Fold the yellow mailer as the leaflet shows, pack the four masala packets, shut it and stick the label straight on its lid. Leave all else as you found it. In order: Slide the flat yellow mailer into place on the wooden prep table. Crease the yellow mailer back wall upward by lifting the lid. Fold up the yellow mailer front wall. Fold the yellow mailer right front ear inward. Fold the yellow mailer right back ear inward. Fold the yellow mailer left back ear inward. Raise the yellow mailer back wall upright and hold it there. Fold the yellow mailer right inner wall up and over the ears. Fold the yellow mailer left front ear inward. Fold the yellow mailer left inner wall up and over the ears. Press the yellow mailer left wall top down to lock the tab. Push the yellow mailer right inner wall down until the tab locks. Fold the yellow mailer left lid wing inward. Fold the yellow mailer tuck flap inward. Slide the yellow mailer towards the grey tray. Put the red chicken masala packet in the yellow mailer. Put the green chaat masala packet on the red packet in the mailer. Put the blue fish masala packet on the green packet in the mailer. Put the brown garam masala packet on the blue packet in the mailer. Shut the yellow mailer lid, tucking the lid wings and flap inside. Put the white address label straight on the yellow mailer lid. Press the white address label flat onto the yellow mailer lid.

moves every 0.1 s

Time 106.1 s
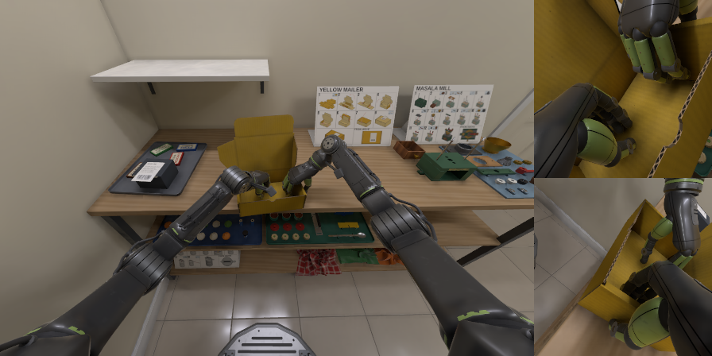C543 R528629367500600499401500483024t516528623i521566625m504569624r488572621l472568609e573589305 L495631370507599514458515410013t514467624i521440625m504440625r488439622l472437609e429609291 E500543

R504498501499500504500t502525492i499487497m500495499r500497499l500498500 Lt503499501
R505497502499500505500t502523492i499484495
R506496502499500506500t502524492i499482495m500494499r500498500l500497500
R505496501499500507500t503524491i499479494m500492498r500498500l501497500 Lt502499500
R504496500499500507500t503525490i499478493m500491497
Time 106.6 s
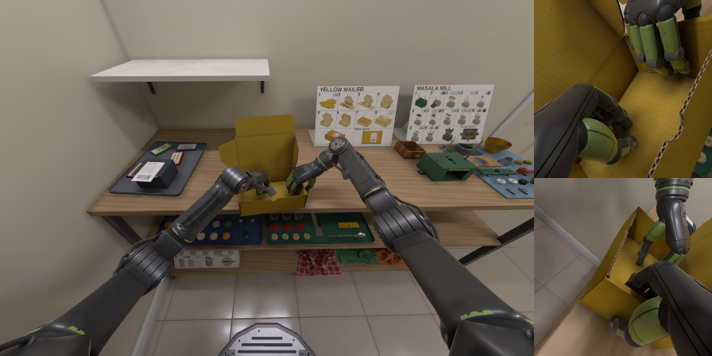C543 R531629367489599497402488484018t515533623i521566626m504567625r488568621l472565609e574589304 L495631370508599514458515410011t517465624i521440625m504440625r488439622l472437609e430609290 E500543

R503496500t503527489i499477492m500491497r500498500 Lt500501500
Rt504527488m500492497r500498500l500498500 Lt500501500
Rt504527488i500480492r500498500 Lt500502501
R499495500500500501500t504527488i500481493m501494499r500498500l500498500 Lt500502501
Rt504527487r500498500l500498500
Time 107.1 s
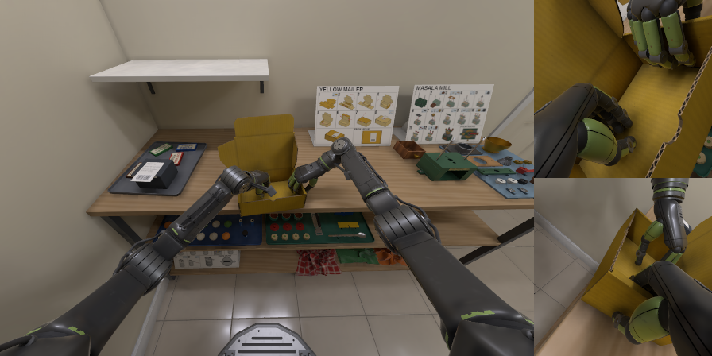C543 R532629367486599496402486484004t515539622i521557624m504559623r488565621l472562609e574589304 L495631370508599514458516410011t515466624i521440625m504440625r488439622l472437609e429609290 E500543

Rt505528486i499483493m500496499r500497500
R497496499t505530484i498481492m500495498l500498500 Lt500502501
R498496499500499501500t505532484i498480492m500494498r500497500l501498499 Lt500503501
R499495499499499506500t505533482i499480491m500494498r500497499l501498499
R501494501499500510500t508534482i503479491m500493498r500497499
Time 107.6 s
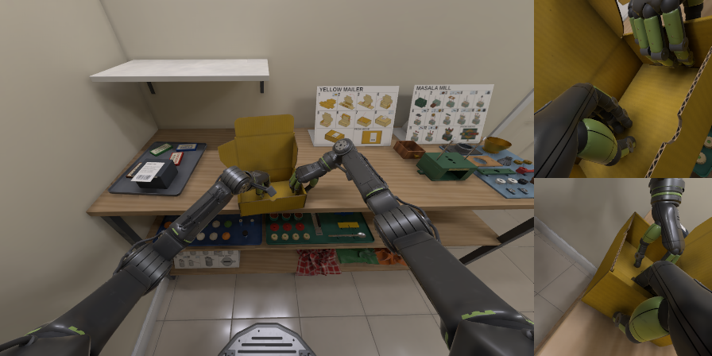C543 R532629367481598495403480484004t516539623i524557625m504558623r488561620l473561609e574589304 L495631370508599514458516411011t516466624i521440625m504440625r488439622l472437609e429609290 E500543

R500495501499500508500i500478490m500493497l500499500
Rt503535481 Lt500503501
R499495499
hold
Lt499504501
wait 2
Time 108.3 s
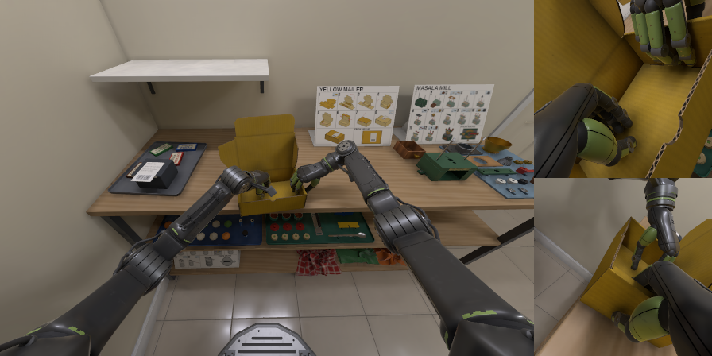C543 R532629367477597494404476483003t516539623i521557625m504558624r488560620l472561609e574589304 L495631370508599514458516411011t516466624i521440625m504440625r488439622l472437609e429609290 E500543

R495502500502500492500
R493508499503500485500t505534482m501492496r500499500l500497499
R494508499502500488500
hold
R496508499 Lt500505502
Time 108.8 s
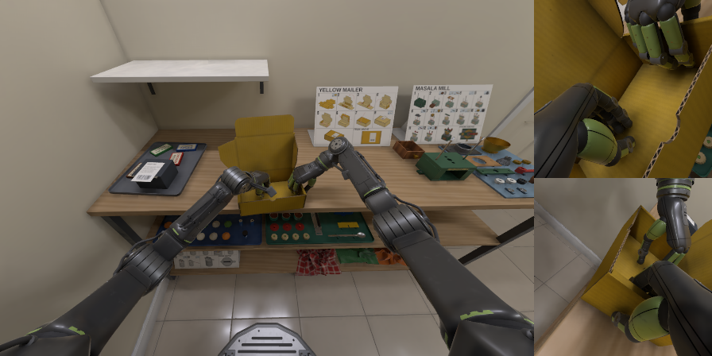C543 R531629368491600498402491483003t516539623i521556625m504557623r488559620l472559608e574589305 L495631370507599514458516410010t515465624i521440625m504440625r488439622l472437609e429609291 E500543

hold
R499500501500500500500r500499500l501500501 Lt500506502
hold
hold
Rt504534481r500499500l500498499 Lt500506502
Lt500507502
R499500500
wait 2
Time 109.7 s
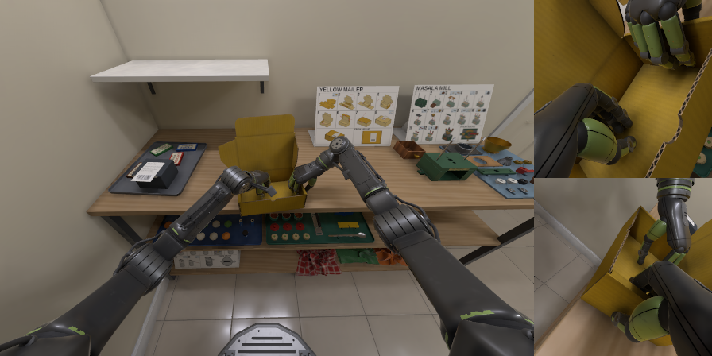C543 R532629367491600498402490483003t516539623i521556625m504557623r488559620l473559609e574589305 L495631370508599514458516411011t515465624i521440625m504440625r488439622l472437609e429609290 E500543

Lt499508501
Rt503526488i498483493m500494497r500499500l501500500
Rt501509497i499494498m500498499l500499500
Rt500499500i501501500m500501500r500501500l500501500
Rt500497500i501503500m500503500r500504500l500503500
Rt500496500i501505500m500505500r500506500l500506500
R500500500t499494500i500507500m500508501r500504501l500506500 Lt499508502
Rt499494501i500505500m500504502
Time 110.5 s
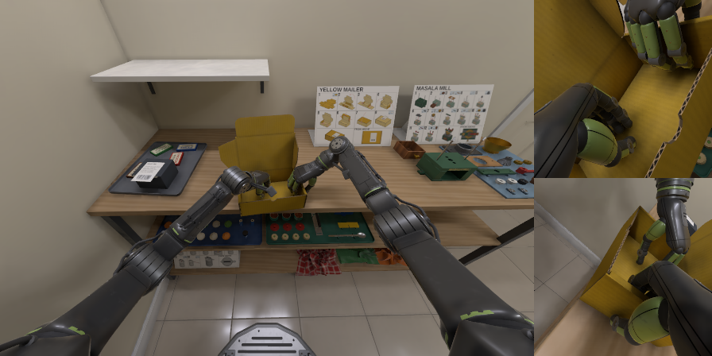C543 R531629367491600498402491483015t516533624i521562625m504563623r488564620l473564609e574589305 L495631370508599514458516410011t516466624i521440625m504440625r488439622l472437609e430609290 E500543

Rt499496501m500501502r500501501l500502500
R500499500
R498491499499500497500
R496480499500500494500l499501500
R496472499501500494500 Lt499508503
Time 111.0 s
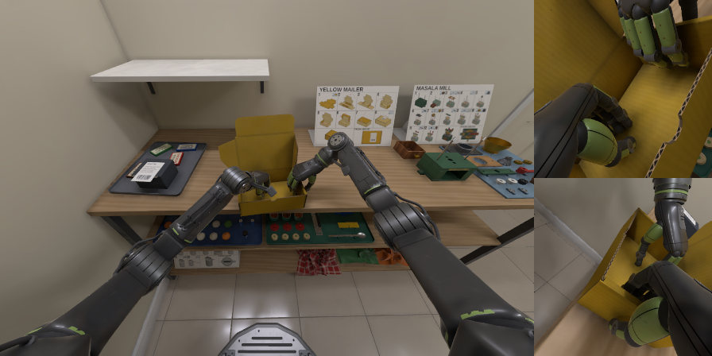C543 R531626367494600498402493483021t515529625i521565625m504564625r488564621l473566609e574587306 L495631370508599514458516410011t515466624i521440625m504440625r488439622l472437609e430609290 E500543

R498468500501500495500
R500470502 Lt498508503
R503475503
R507483506
R510490508 Lt498509501
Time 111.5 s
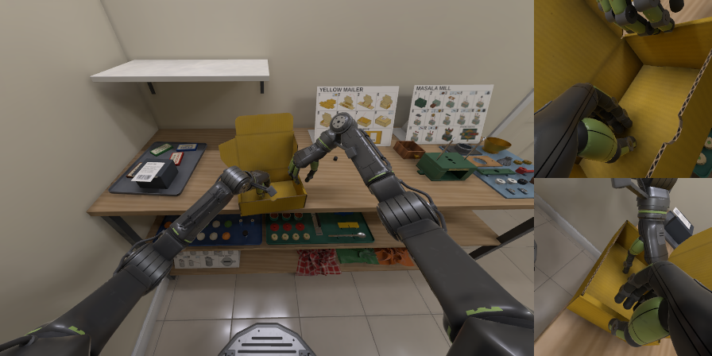C543 R532611369500600499401499483021t515529625i521565625m504564625r488564621l472567609e575580308 L495631370508599514458516411011t515465625i521440625m504440625r488439622l472437609e430609291 E500543

R506499506
R502506503
R500510500 Lt498509501
R500511500
R500510500 Lt498510502
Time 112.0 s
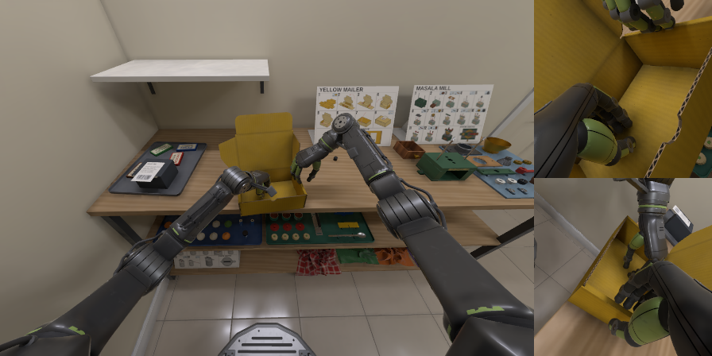C543 R534613370499600499402499483021t515529625i521565625m504564625r488564621l472567609e574580309 L495631370508599514458516410011t515466624i521440625m504440625r488439622l472437609e430609290 E500543

R499510500499500499500
R500510500m500501501
Rm500502502
Rm500504503
Lt499512502
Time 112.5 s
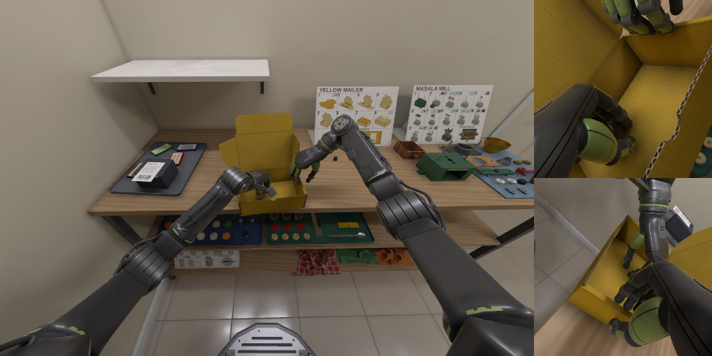C543 R533614370499600501402499482019t515529625i521565625m504562623r488564621l472567609e574581309 L495631370508599514458516411010t515465624i521440625m504440625r488439622l472437609e430609291 E500543

Rt500505500i500496500r500496500l501496500 L497510499t499518502i500494500m500494500r500494500l500494500
Rt501509498i500496499m500502502r500495500l501494500 L495492496t499533500i500482500m500482500r500484500l499484500
Rm500502501 L492471492499500499500t499547497i500475500m500476500r500478500l499478500
Rt501507498i500496499m500500501r500496500l500496500 L487454487499499492500t500532497i500480500m500481500l500483500
R502505498t500503499 L481451481498498487500t500504499m500489500r500487499l502492500
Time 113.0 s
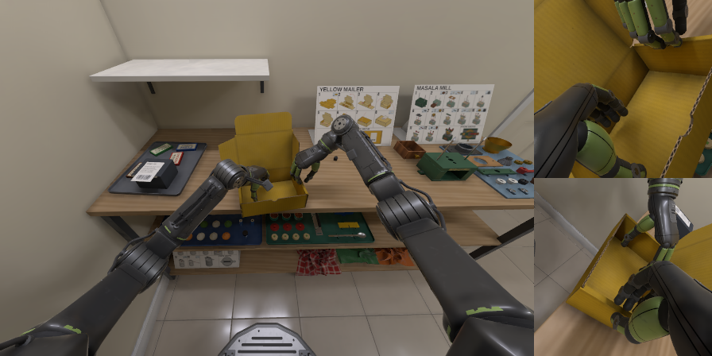C543 R533614370499600500402499482009t516537623i521561625m505560622r488560621l473561609e574581308 L493623367510599513459516410067t514501624i521419626m504420626r488421622l471418610e426607290 E500543

R502496492498502499500 L472455479497497483500t501489502l502498500
R501486486498504500500 L465460479496495481500l501497500
R495480485499512504500t500501500r500503500l500503500 L456470483494491480500t500494501l500497499
R488480487501520507500t500502499i499498499m500499500 L447480487493489480500t500497500
R484484489501525510500t499494502i500501501m499499501 L440488490492487480500
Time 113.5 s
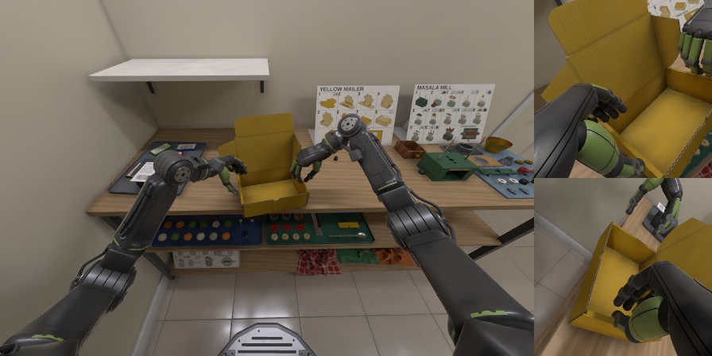C543 R531608364494600501400494500005t516540622i521559624m505561624r488560622l472562609e581587302 L473602356544589510479520404066t515495625i521413626m504413626r488412621l473413610e410609279 E500543

R481487490501527511500t500501500i500499500m499500500 L439493494492485480500l499497499
R480491492501529510500t501508498i500496499m500499500 L444495501493484480500
R478494495502529509500t500496501i500501500m500500501 L450496510494482481500
R476498498503529508500 L460496522496480482500
R474502500503530506500 L469497533497478482500
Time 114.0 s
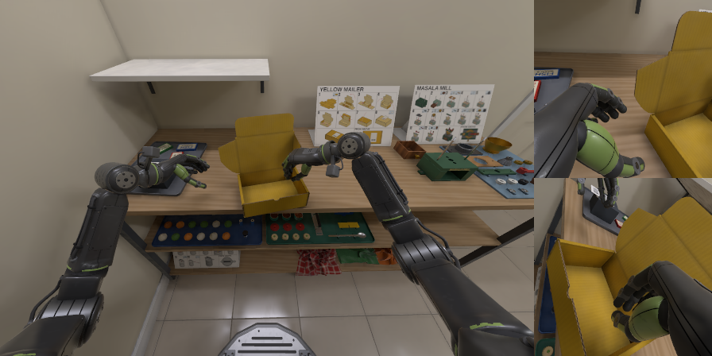C543 R519604362479597513416476549008t515537623i521559625m504561626r488561622l472563609e585601292 L445598361570569519517511402066t515494625i521413626m504413626r488412621l473413610e403613266 E500543

R472505502503530505500 L479498543499476483500
R471508505503530504500 L488498550500475484500
R473518511502527502500 L501499552501477488500
R476529517499523499500 L514499551501481492500
R481539521491516495500e475494513 L527499549500486496500
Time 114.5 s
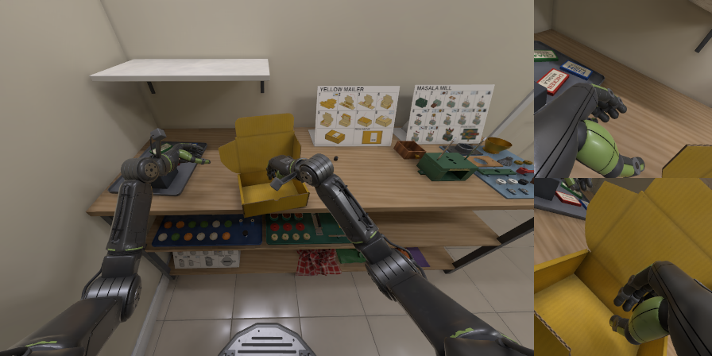C543 R504612367484595525453470583012t515533624i521560625m504561626r488561622l472563609e571611289 L440597388572550549556500417066t515494625i521413626m504413626r488412621l473413610e418615278 E500543

R487543522486509492500e487478524 L534499544500490499500
R496538515487504493500e492482518 L526498527501494501500
R501530505491502496500e494494506
R503521496
R503516493
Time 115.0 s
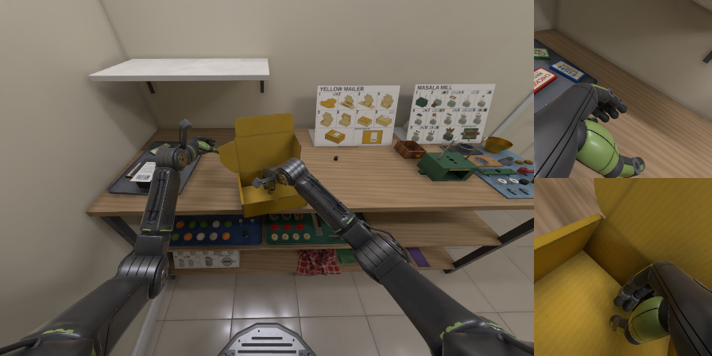C543 R501631372495600508459490591012t515534624i521560625m504561626r488561622l472563609e566605294 L449597400567549556564500423066t515494625i521413626m504413626r488412621l473413610e429612286 E500543

R503511495
L502500501
Rt500495502
Rt500494502
Rt500493502 L501499498
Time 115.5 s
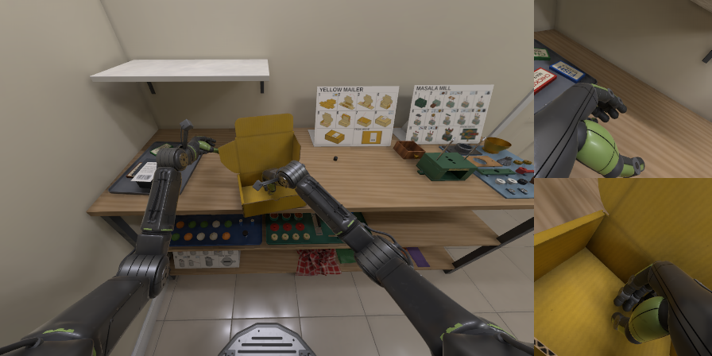C543 R501631372495599509459490590008t515537623i521560625m504561626r488561622l472563609e566606295 L449597401567549556564500423066t515494625i521413626m504413626r488412621l473413610e429611287 E500543

Rt500493502 L503498488500497500500e494506492
Rt500492503 L506498476500495500500e494512484
L509499470500494500500e501516481
Rt501491503 L509499470500494500500e506516482
L510500471499493500500e501513482
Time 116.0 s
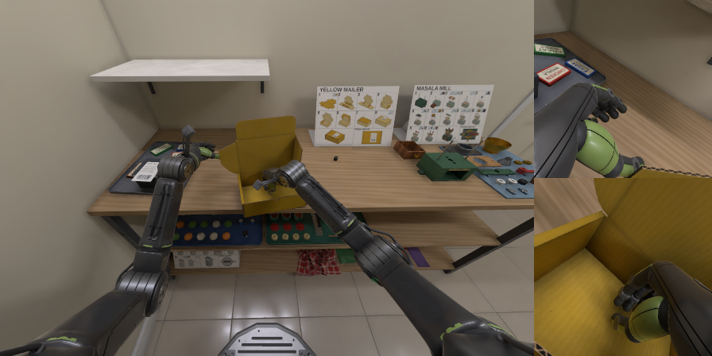C543 R501631373495599509459489590009t515536624i521560625m504561626r488561622l472563609e566606295 L452597389562549562570500429065t515493625i521413626m504413626r488412621l473413610e429618280 E500543

Rt501490502 L511500471499491500500e499511483
Rt501490502 L513500472500491500500e499509484
Rt501490502 L515499474500492500500t500503499e502508488
Rt501489502 L516493484500500500500e500502497
L518488497500511500500e493494507
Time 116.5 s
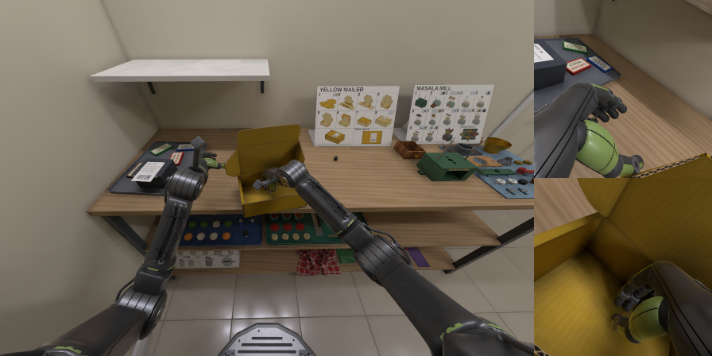C543 R501631373495599509459489590010t515535624i521560625m504561626r488561622l472563609e566606295 L457597377553549569579500439063t515491625i521413626m504413626r488412621l473413610e429622273 E500543

Rt501488503 L520489507500522500500t500505500e482487513
L522493512500529500500t501506500e474482516
Rt501488503 L524496513501532500500e473477518
Rt501488502 L523496512501531500500t505508500e479476519
R503511497t501487502 L515497507500519500500t506508500e490484513
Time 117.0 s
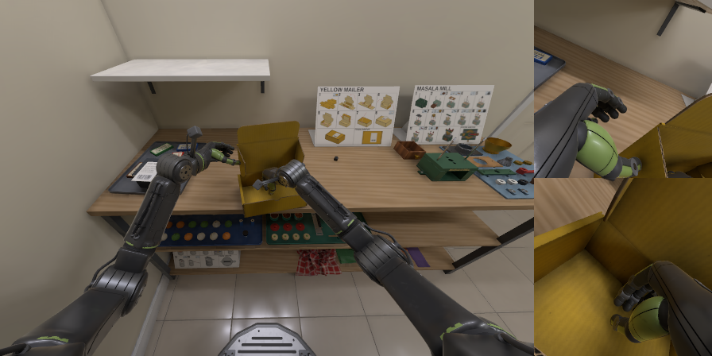C543 R501631373495599509459489590011t515535624i521560625m504561626r488561622l472563609e567606295 L470593381580549534538500408066t513494624i521413626m504413626r488412621l473413610e418612282 E500543

L506498503500506500500t505505500e497494505
hold
Lt503501500
L502499499500500500500t501494501i500505500m500506500r500506500l499502499
Rt501486503 L506499499500505500500t500486501i500511500m500512500r500512500l499508499
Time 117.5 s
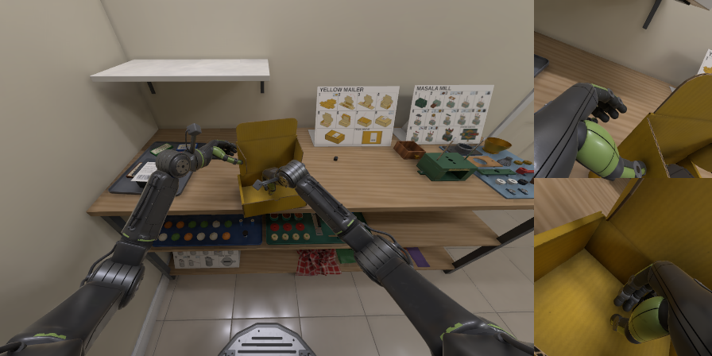C543 R501631373495599509459489590011t515535624i521560625m504561626r488561622l472563609e566606295 L471593381582549529533500406068t515497624i521414626m504414626r488413621l473413610e416610283 E500543

L511500499500509500500i500511500m500512500r500512500
Rt501485503 L512500500500510500500t500489500i500512500m500512500r500512500l500510500
L511501500500509500500t500491500i500506500m500506500r500505500l500506500
L510500500500508500500t500499500i500502500m500501500r500505500l500507500
Rt501485502 L509500500500507500500t500496499i500502499m500500499r500504500l500505500
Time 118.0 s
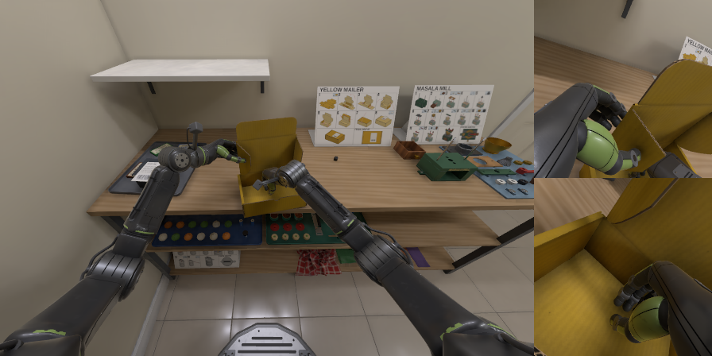C543 R501631373495599509459489590011t515535624i521560625m504561626r488561622l472563609e566606295 L476593381586549514516500401039t515482625i521428626m504429626r488428621l472427609e416607286 E500543

Rt501484502 L508499500501506500500r500504500
L506499500501504500500t501493499i500506499m500505499r500506500l500506500
L504499500500502500500r500505500
Lm500504500r500504500
Lt501496500i500503500m500503500r500503500l501503500
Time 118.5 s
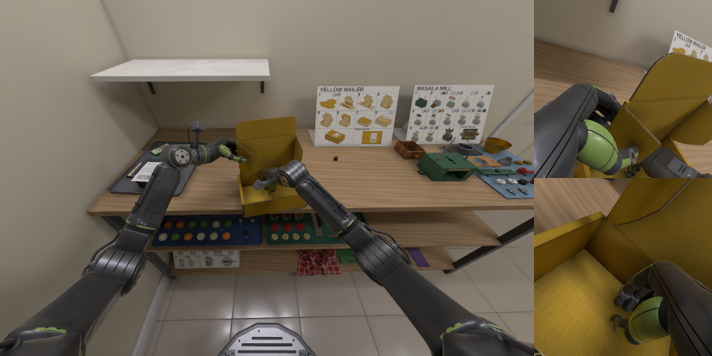C543 R501631373495599509459489590011t515534624i521560625m504561626r488561622l472563609e566606295 L478593381587549508509500400029t514477624i521434624m504433625r488436621l472434609e417606288 E500543

Lt501496500m500503500r500503500
Rt500484503 Lt501496500i500503500r500503500l500502500
Lt501495499i499504500m500503500r500503500l500503500
L501499500500499500500i500503500m500502500r500501500l500502500
L497498503500496500500t500499500i500500499m500500499r500499500l500499500
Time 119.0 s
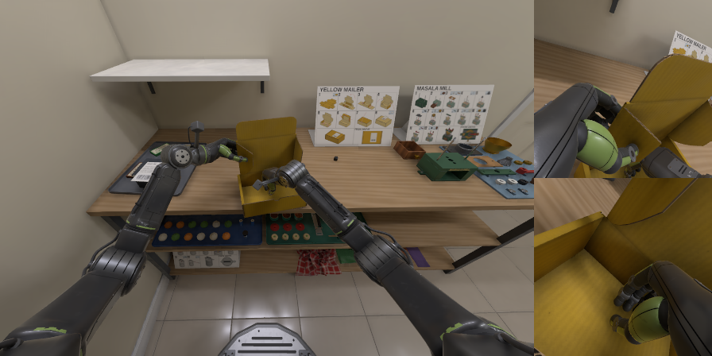C543 R501631373495599509459489590011t515534624i521560625m504561626r488561622l472563609e566606295 L478593381587549509510501400025t514476624i521436625m504436625r488438622l472438609e417606288 E500543

L491498504500492500500t500502500i500497500m500497500r500498500l500497500
L485498502500490500500t500504500i500495500m500495500r500496500l500494500
L480499498500490500500t500505500i500493500m500492500r500493500l500492500
L472499495500494500500t500515500i500484500m500483500r500479500l500480500
L466500493500497500500t501516500m500485501l499482500
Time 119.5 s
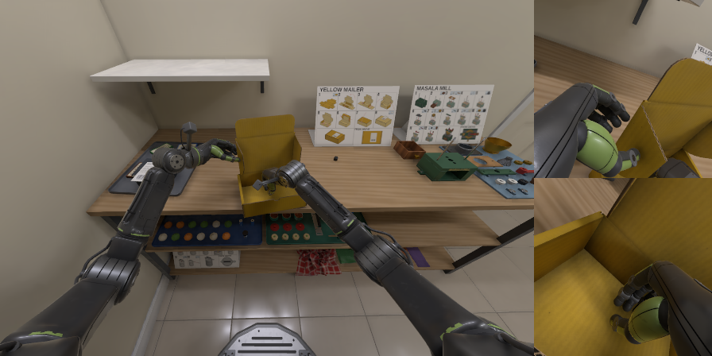C543 R501631373495599509459489590011t515534624i521560625m504561626r488561622l472563609e566606295 L469593381585549521524500403043t514484624i521426625m504426625r488428622l472426610e413608283 E500543

L461500493500500500500t501511500i500490501r500488500l501487499
L462500494500502501500t501500500i500496500m500496500r500496500l501495499
L477499496r500499500
L494500498500501500500
Lt500498500
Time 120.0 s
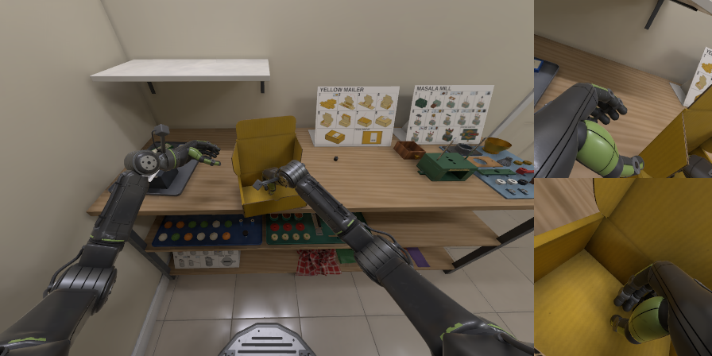C543 R501631373495599510459489590011t515534624i521560625m504561626r488561622l472563609e567606295 L454593379585549521523501403061t515492624i521416625m504416625r488416622l473413609e405606279 E500543

Rt501484503 L502499500
hold
hold
L502498499
hold
hold
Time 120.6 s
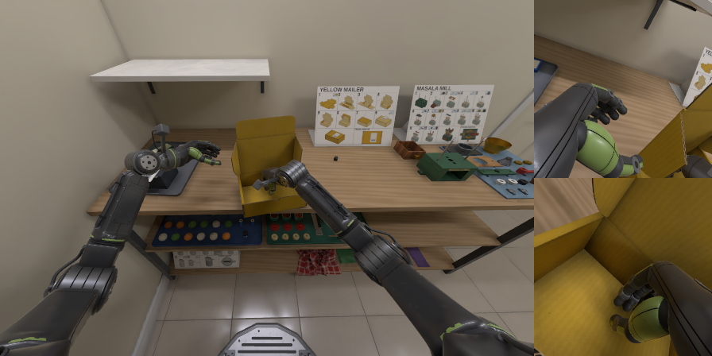C543 R501631373495599510459489590011t515534624i521560625m504561626r488561622l472563609e566606295 L455593379585549520523501403060t515491624i521416625m504416625r488415622l473413609e405606279 E500543

L501495500500501502500t500498500i500502500m500501500r500501500l500502500
L499475508499505509500t500488500i500512500m500512500r500512500l500513500
Rt501483502 L498454517497508517500t500488500i500512500
L506450522498508520500t500489500i500512500m500512500r500512499l500512500
L518458524499505518500t500490500i500512500m500512500r500513499l500512500
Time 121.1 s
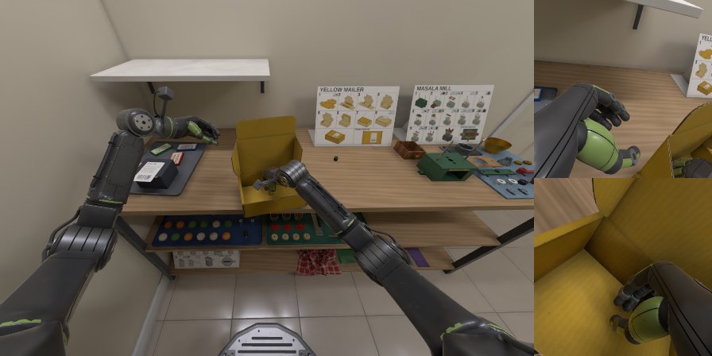C543 R501631373495599510459489590012t515534624i521560625m504561626r488561622l472563609e567606295 L455577386573568510513502401034t515478624i521429625m504429625r488429622l473428609e406590293 E500543

L532469526501501515500t500491500i500511500m500512500r500512500l500511500
L543476528503499512500t500490500i500505500m500505500r500505500l500505500
L548483526504497510500t500497500i500504500m500504500r500503500l500503500
L546486520504497508500t500496500
Rt500484503 L538490505503498505500t500498499r500502500
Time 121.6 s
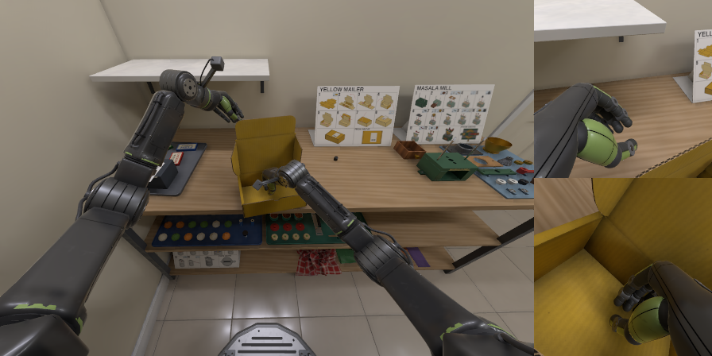C543 R501631372495599509459489590012t516534624i521560625m504561626r488561622l472563609e566606294 L476567399558580515514508401015t515469624i521439625m504439625r487438621l473437609e423573308 E500543

L528495488502498502500t501488497i499506498m500504499
L519498476502499501500t500497499i500502499m500501499
L512499470503500500500t500492498i500505499m500502499
L508499468503500500500t499505502i500497502m500499501
L508499467503500500500i500497501m500499501
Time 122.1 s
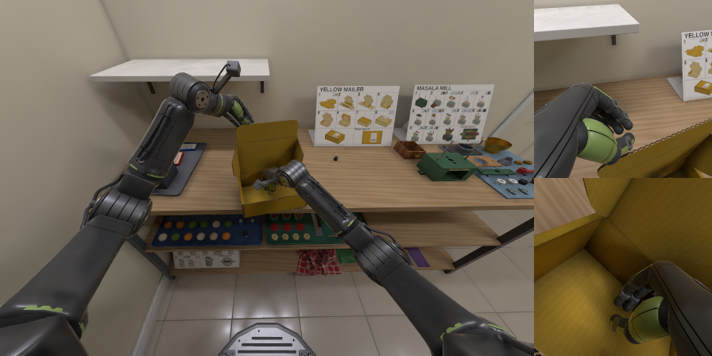C543 R501631372495599509459489590011t515534624i521560625m504561626r488561622l472563609e566606295 L485566385556580520515513402007t515463623i521442625m504441625r487439622l473437609e423578307 E500543

L508500466503500501500t499507502e488512492
Rt499484502 L508500467503500501500t500505501e488510492
L508502467504501500500t500504501
L508504468505501501500
L508508469506500502500
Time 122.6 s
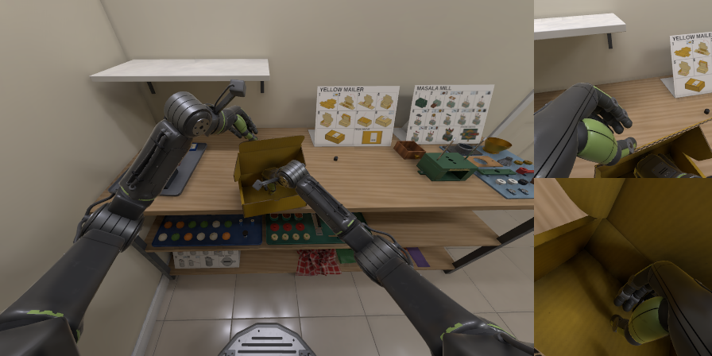C543 R501631372495599509459489590011t515534624i521560625m504561626r488561622l472563609e566606295 L488567370555580526515521403012t515467625i521440625m504440625r487439622l473437609e418585302 E500543

L508512470508500503500
L508518474511502506500
Rt499486503 L508524479514503511500t499506501
Rt499488503 L506530488518501513500t499508501
L503532498521500513500t498510502
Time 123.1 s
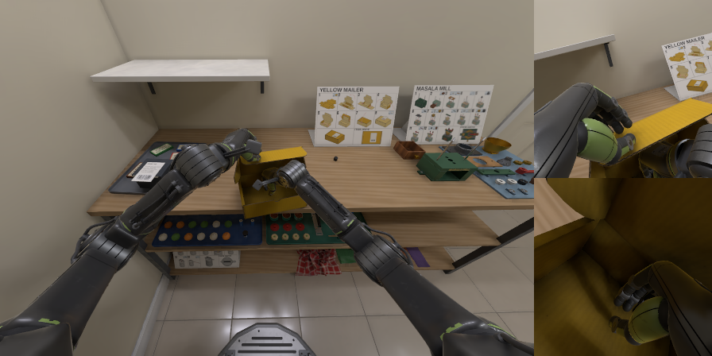C543 R501631373495599509459489590013t515532625i521560625m504561626r488561622l472563609e566606295 L491578359542577547508549413008t517463623i521440625m504440625r487439621l473437609e413595295 E500543

Rt499489502 L500529511523499511500t497510502
L497524522523498508500t497510502e494520480
L495524527519498505500t497506501e497517483
Rt499488502 L495523526513498503500t500498500e500515486
L497515518507499501500t501495499
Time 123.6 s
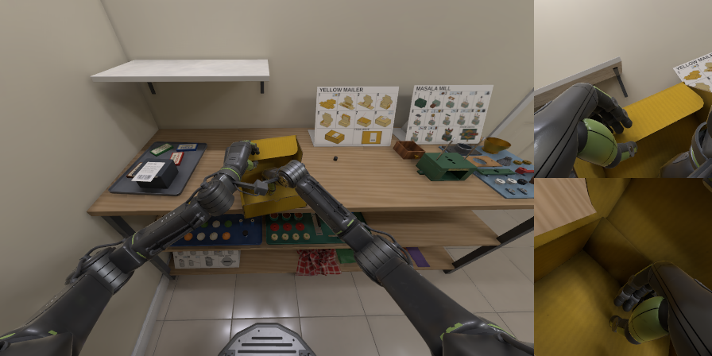C543 R501631373495599509459489590013t515533625i521560625m504561626r488561622l472563609e566606295 L489586369533561572502576435017t514472625i521440625m504440625r488437622l473437609e411605286 E500543

Rt499489502 Lt501495499
L500503503r500503500
Rt499490502
R500500500500500500500
Rt498490502
Rt499493501
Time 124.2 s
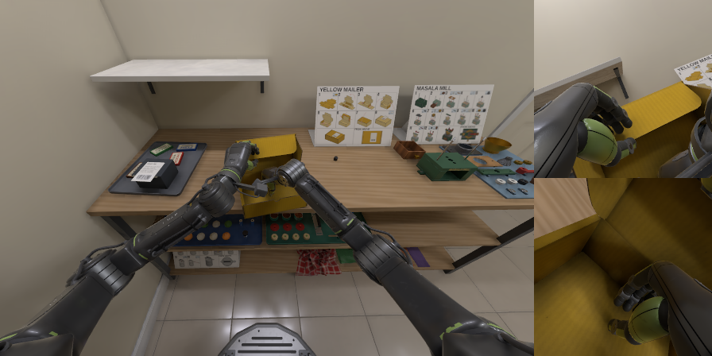C543 R501630373494599509459489591018t515527626i521560625m504561626r488561622l472563609e566606295 L489587370533559574502577437013t515467624i521440625m504440625r488439622l473437609e411606284 E500543

Rt499497500
Rt499499500
R500499499t499500500
Rt500501500
R501499500t500502499
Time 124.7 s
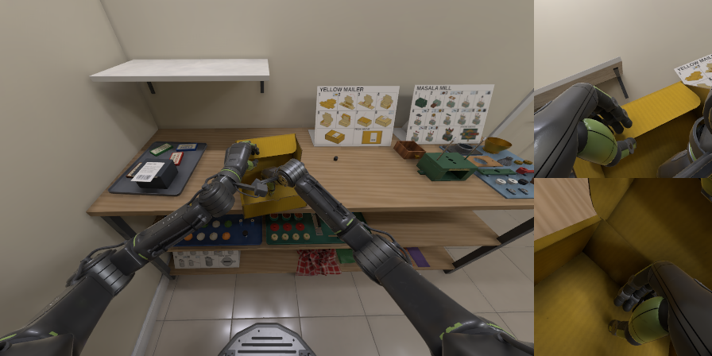C543 R500630372494599509459490591018t514527626i521560625m504561626r488561622l472563609e565606295 L489587369533559574502577437013t515467624i521440625m504440625r488439622l473437609e411606284 E500543

Rt501504499
Rt500500499i500504501m500504500r500504500l500504500 L499500499
Rt500499499i500504500 L498495487499500500500r499501500
R500499499t500498499 L496490474498500500500
L490487469493499500500
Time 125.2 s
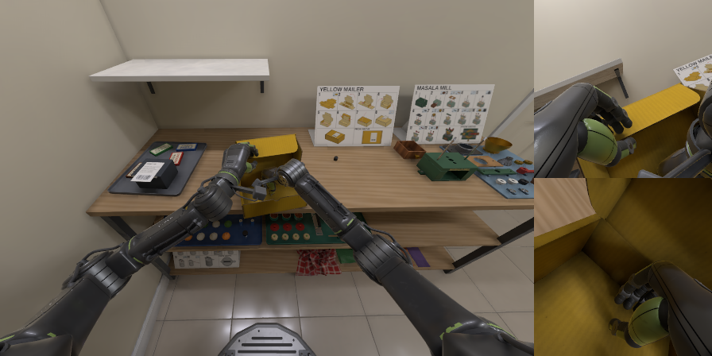C543 R501630372495599509459490591020t514529624i521563625m504564626r488564622l472566609e566606295 L489586365533560573502577436013t515467624i521440625m504440625r487440622l473437609e409606282 E500543

Rt501500500 L485487470487499500500e483484503
Rt501501500 L478489474479500500500
R501498499 L471492477472500501500r501500500
R503490497499500499500 L467496480471499503500r501499500
R506479493500499500500 L465500485475499505500
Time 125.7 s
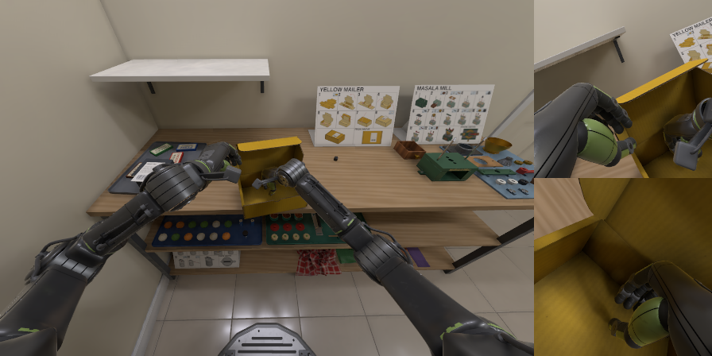C543 R501630372495599509459490591021t515529624i521564625m504565626r488565622l472567609e566605295 L477582350532582548504550413012t515467624i521440625m504440625r487440622l473437609e399593285 E500543

R511467487505498502500 L462507493481500507500
R516459481509498504500 L458514500487501509500
R519455475512498506500 L455521507494501511500
R520455469511499505500 L453526513498501513500
R515462459502504501500 L451528516500501514500
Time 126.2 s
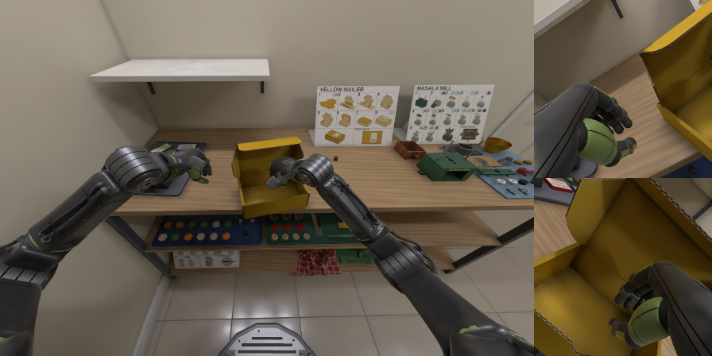C543 R509608361488596524457473586020t515529624i521564625m504565626r488565622l472567609e579606290 L451592350515596525497526404012t515467624i521440625m504440625r488439622l473437609e386586275 E500543

R508470456493509497500 L454527515501501513500
R503483471493507497500 L471517509501501508500
L490505503
hold
hold
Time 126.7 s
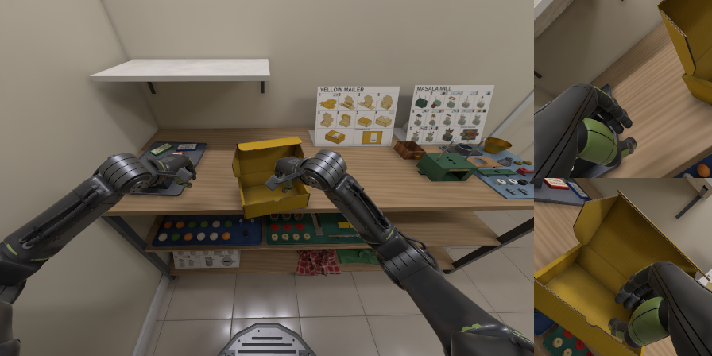C543 R511600349492598519464480591020t515529624i521564625m504565626r488565622l472567609e579605292 L437599354503597526493526404012t515467624i521440625m504440625r488439622l473437609e381584268 E500543

hold
hold
R500498498
L501498498
R501498499
